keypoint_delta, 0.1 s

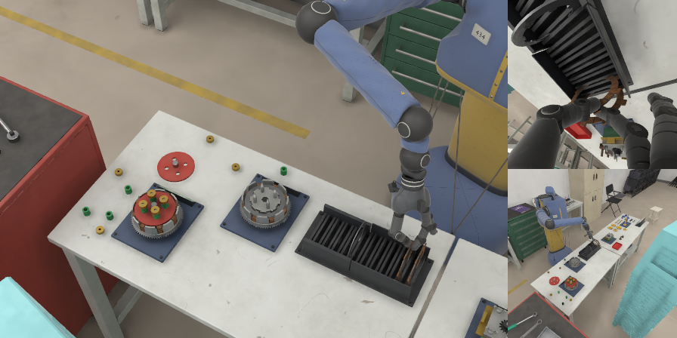R 375 1619 1000, 1 91 -43, 88 19 42, 34, tips 0 2 170, 15 103 172, -15 13 176. Base. Camera 1749, -2 79 62, 100 3 0

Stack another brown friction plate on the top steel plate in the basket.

R500500500514503507486497493t500509497i500500500m500484492 B500500500
